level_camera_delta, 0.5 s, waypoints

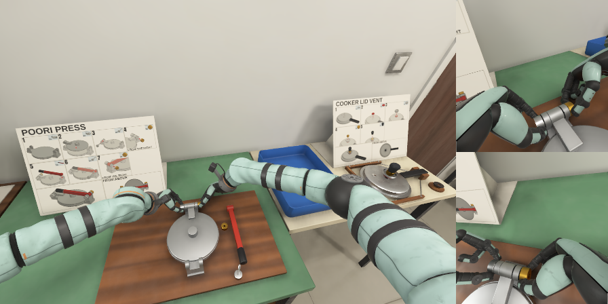R -82 567 411, -63 54 -56, -14 63 77, 7, tips 13 25 104, 13 53 104, 6 36 56. L -148 563 396, 59 81 1, 19 -13 -97, 8, tips 15 -24 104, 13 -53 105, 6 -36 56. Base. Head -13 33. Camera 609, 1 63 78, 100 -2 0

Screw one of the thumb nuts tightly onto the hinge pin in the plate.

R499500501465499494502t500500500i500502500m500500501 L500501498535499505503t500503500i500498501m500500501 B500500500 E503500
